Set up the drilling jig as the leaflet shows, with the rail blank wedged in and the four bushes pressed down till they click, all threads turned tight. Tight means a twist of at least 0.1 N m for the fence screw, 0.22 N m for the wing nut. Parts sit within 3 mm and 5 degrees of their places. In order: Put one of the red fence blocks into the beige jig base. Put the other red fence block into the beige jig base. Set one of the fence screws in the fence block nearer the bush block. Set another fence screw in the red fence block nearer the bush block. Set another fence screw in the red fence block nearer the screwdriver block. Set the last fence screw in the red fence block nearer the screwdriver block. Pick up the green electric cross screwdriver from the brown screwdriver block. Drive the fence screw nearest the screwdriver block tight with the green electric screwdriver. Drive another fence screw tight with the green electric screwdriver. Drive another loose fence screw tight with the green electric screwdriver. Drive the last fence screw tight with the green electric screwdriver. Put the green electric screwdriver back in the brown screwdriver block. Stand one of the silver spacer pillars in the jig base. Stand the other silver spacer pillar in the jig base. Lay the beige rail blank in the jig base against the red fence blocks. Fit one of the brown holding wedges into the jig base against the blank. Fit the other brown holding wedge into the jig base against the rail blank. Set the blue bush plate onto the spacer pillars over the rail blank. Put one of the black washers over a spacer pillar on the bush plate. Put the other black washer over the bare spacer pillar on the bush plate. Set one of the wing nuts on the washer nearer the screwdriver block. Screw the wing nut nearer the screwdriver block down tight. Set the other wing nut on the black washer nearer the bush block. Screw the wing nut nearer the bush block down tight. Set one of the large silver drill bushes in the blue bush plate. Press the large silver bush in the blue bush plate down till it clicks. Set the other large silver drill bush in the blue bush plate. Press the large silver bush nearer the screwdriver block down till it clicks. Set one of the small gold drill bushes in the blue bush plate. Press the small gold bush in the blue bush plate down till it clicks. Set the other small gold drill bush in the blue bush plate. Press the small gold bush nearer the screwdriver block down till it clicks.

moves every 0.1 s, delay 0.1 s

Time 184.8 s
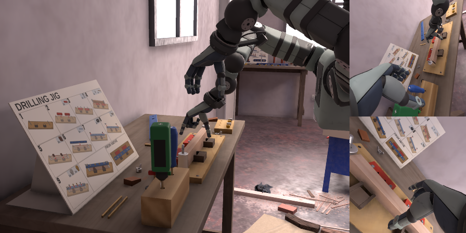C513 R519584554498600500404499527059t512491603i513589604m505536565r492534555e574502595 L523534470499600500569501428066t513500605i517421605m503421605r489421602e583504410

hold
Rt500499500
hold
hold
hold
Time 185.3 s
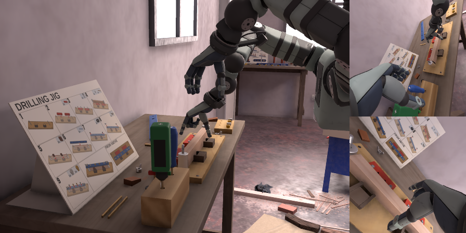C513 R519584554498600500404499527061t512489603i513589604m505536562r492534555e574502595 L523534470499600500569501428066t513500605i517421605m503421605r489421602e583504410

R503489508498504501500t500501500i500496501
R505479518495508502500t500504501i500491501
R509478533493512502500t500507501i500489501
R513482545493514503500t500510501i500489500
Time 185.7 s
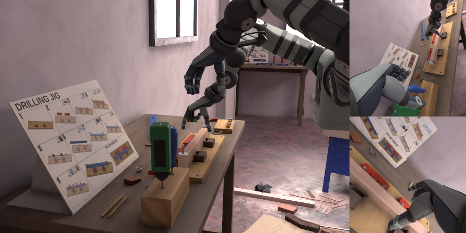C513 R520580557497600497405498532057t512491603i513584605m505536562r492534555e576499598 L522534470499600500569501428066t513500605i517421605m503421605r489421602e583504410

R514488552492515504500t500511500i500494500e524499546
R514493554492515504500t500511500i500494500e526505547
R515498554492515504500t500504500i500494500e529508544
R515500554493515505500t501513500i501483499m500500498r500500499e532509541
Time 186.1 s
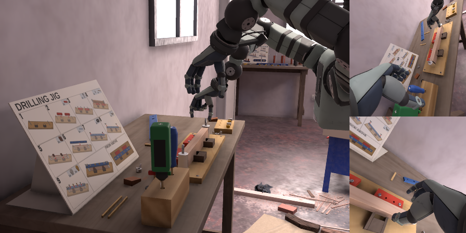C513 R526574581489598485416498555037t512504604i513573605m505536562r492534555e587498617 L523534471499600500569501427066t513500605i517421605m503421605r489421602e583504410

R516502554493515505500t500503500i500499500m501500500r500500501e534512538
R515502554493516505500m500500501e536514536
R515504554494516506500m500500501r500500501e538517533
R515505554495515507500e539519529
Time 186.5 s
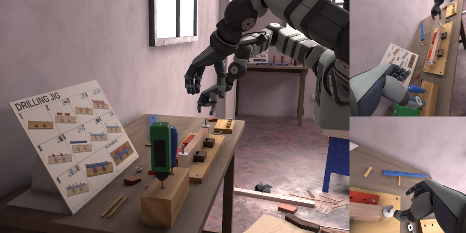C513 R532575604476595479431499573031t513509604i513569605m505536562r492534556e602503634 L523534471499600500569501428066t513500605i517421605m503421605r489421602e583505410

R515506553495515507500e541521526
R516507552495515507500
R516508552495515507500
R515509552496516508500
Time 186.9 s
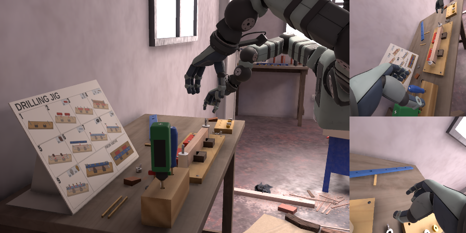C513 R538578627462590479450499586033t512508604i513570605m505536562r492534556e621512645 L523534471499600500569501428066t513500605i517421605m503421605r489421602e583505410

R514510552496516508500
R514511551497515508500
R515512550498515509500
R515513550498516509500
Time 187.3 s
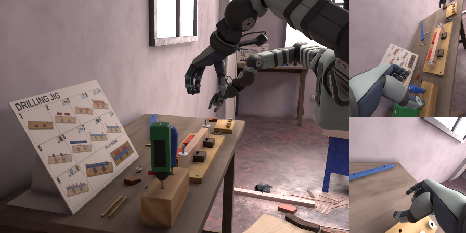C513 R544583650447583484471499596033t512508604i513570605m505536562r492534556e638522650 L523534471499600500569501428066t513500605i517421605m503421605r489421602e583505410

R515514550498516509500
R513515548499515509500
R512518542499514508500
R510518535500512507500
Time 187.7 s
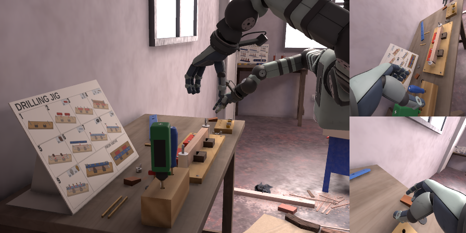C513 R550589671434575496494500600033t512508604i513570605m505536562r492534556e648529650 L523534471499600500569501428066t513500605i517421605m503421605r489421602e583505410

R507517523500509505500
R504515511500505504500
R502509503
R501502500
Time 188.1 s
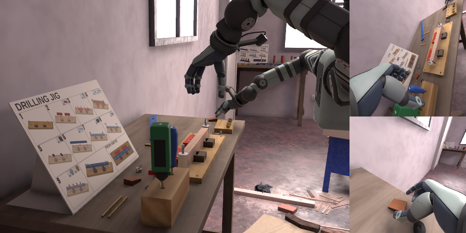C513 R552597680429570503505500600033t512508604i513570605m505536562r492534556e647530650 L523534471499600500569500428066t513500605i517421605m503421605r489421602e583504410

R501499499500501500500
hold
hold
hold
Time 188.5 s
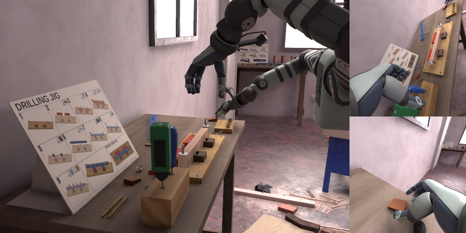C513 R552597680429570504506500600033t512508604i513570605m505536562r492534556e647530650 L523534471499600500569500428066t513500605i517421605m503421605r489421602e583504410

hold
R500505499501499500500
R498510498501498500500
R498512499
R500509499
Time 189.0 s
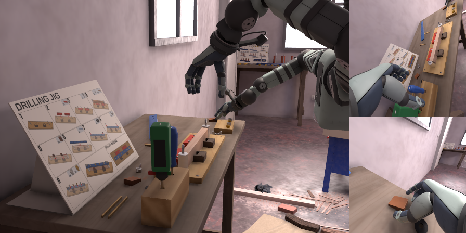C513 R551599680429570504504499600033t512508604i513570605m505536562r492534556e645530650 L523534471499600500569501428066t513500605i517421605m503421605r489421602e583505410

R501505500
hold
hold
R501499499
hold
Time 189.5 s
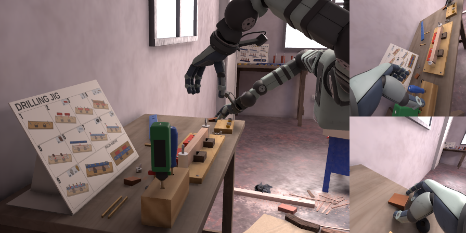C513 R551602680429570503504499600033t512508604i513570605m505536562r492534556e643530650 L523534471499600500569500428066t513500605i517421605m503421605r489421602e583505410

hold
Rt500504500i500496500
Rt500508500i500492500
Rt500511500i500489500
Rt500511500i500489500
Rt500505500i500495500
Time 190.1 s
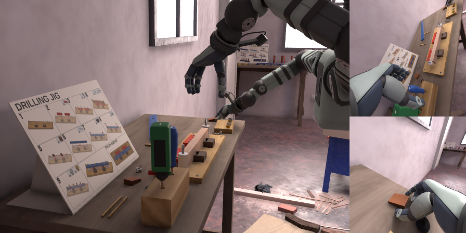C513 R551602680429570503504499600023t512515604i513563605m505536562r492534556e643530650 L523534471499600500569500428066t513500605i517421605m503421605r489421602e583505410

Rt500504499i500495499m500500499r500500499
Rt501509498i501490498m500500497r500500497
Rt501516496i502484496
Ri502485496m500500497
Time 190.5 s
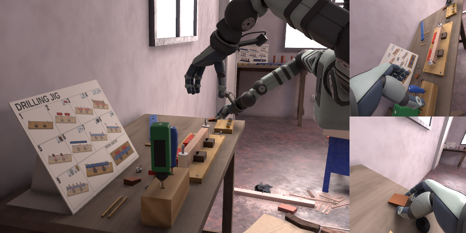C513 R551602680429570503504499600016t512519604i513559605m505536562r492534555e643530650 L523534471499600500569500428066t513500605i517421605m503421605r489421602e583505410

Rt501517495i502484495m500500497r500500498
Rr500500498
Rm500500497r500500498
Rr500500498
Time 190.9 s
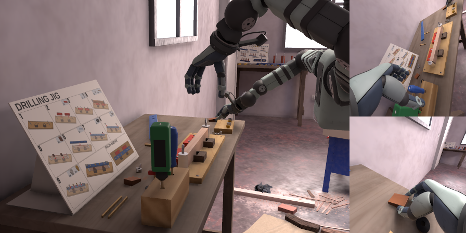C513 R551602680429570503504499600014t512520604i512557605m505537558r492534552e643530650 L523534471499600500569500428066t513500605i517421605m503421605r489421602e583504410

R501493499500499499500
R501483499500497498500m500500498r500500498
R500476495500494497500
R498475488501489494500
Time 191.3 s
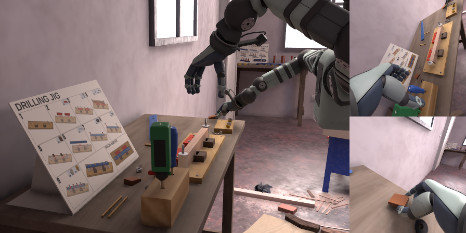C513 R551598680431572501501499600014t512520604i512557605m505537555r492534549e646530650 L523534471499600500569500428066t513500605i517421605m503421605r489421602e583504410

R496476482502486492500m500501499r500501498
R495478477502484491500
R494480473502483491500
R494482471503484491500
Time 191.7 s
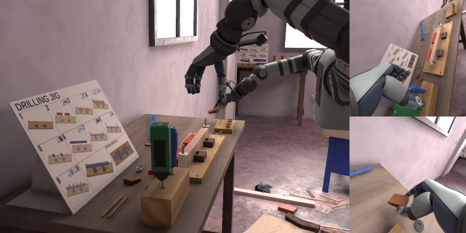C513 R549588671441580489479498598014t512520604i512557605m505537553r492535547e650529650 L523534471499600500569501428066t513500605i517421605m503421605r489421602e583504410

R494484470504484492500t502516496m500500499r500501499
R494486470505483492500
R494486469505483492500
R494487468505484492500
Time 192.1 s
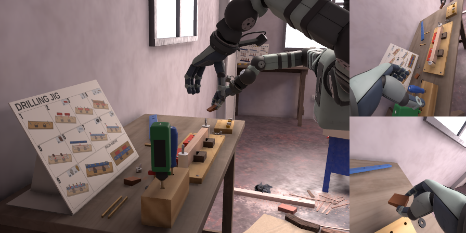C513 R547582658455587482455496589015t513520604i512557605m505537553r492536546e648526650 L523534471499600500569500428066t513500605i517421605m503421605r489421602e583504410

R494488468506484493500
R494489468506483493500e485489499
R494489468506483494500e482490499
R494490468507484494500e480488498
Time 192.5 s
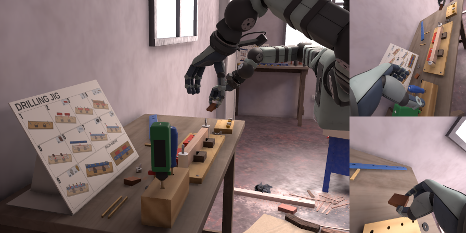C513 R544577644470593480434495575015t513520604i512557605m505537552r492536546e641521650 L523534471499600500569500428066t513500605i517421605m503421605r489421602e583505410

R494491467508484495500
R494492467508483495500
R494491467508483495500
R494491467508484496500
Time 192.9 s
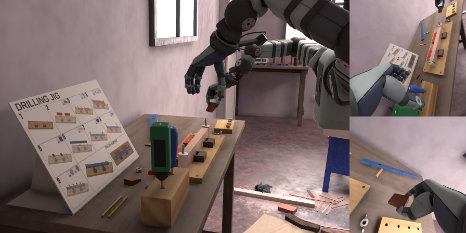C513 R541574630482597486417493556015t513520604i512557605m505537552r492536546e633516649 L523534471499600500569500428066t513500605i517421605m503421605r489421602e583504410

R494492466508484497500
R494492467508484498500
R494493467509483498500
R494494466509483499500
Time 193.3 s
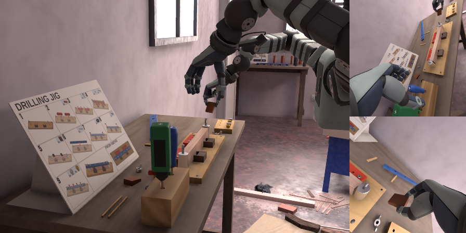C513 R538571616489599495406492533015t513520604i512557605m505537552r492536546e624509645 L523534471499600500569500428066t513500605i517421605m503421605r489421602e583504410

R495494466509483499500
R495494466509484500500t501517496i503484495
R495495466509484501500e478491486
R495496467509484501500e479493487
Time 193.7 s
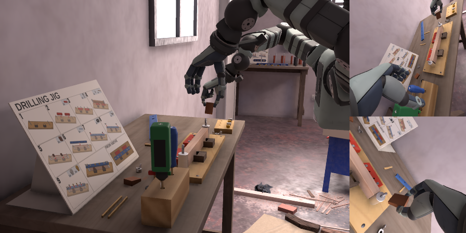C513 R535568602490599507401490508015t513520604i513557605m505537552r492536546e614502640 L523534471499600500569500428066t513500605i517421605m503421605r489421602e583504410

R497497475507487501500
R499498488
R501499497
hold
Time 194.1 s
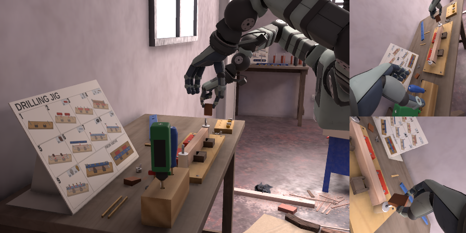C513 R533567593488598513401489492014t512520604i513557605m505537552r492536546e607500636 L523534470499600500569501428066t513500605i517421605m503421605r489421602e583505410

hold
hold
R498498487504493501500
R496497472507486502500
